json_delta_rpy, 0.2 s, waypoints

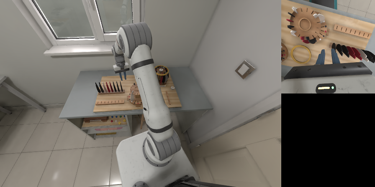R 611 45 192, -16 1 -99, -3 100 2, 21. Base. Head -20 52. Camera -6 124 760, 58 -22 -78, -35 -94 0

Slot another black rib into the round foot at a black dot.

{"arm": {"position": {"x": 15.3, "y": 20.6, "z": -13.2}, "rotation": {"roll": -0.6, "pitch": 1.8, "yaw": -15.1}}}
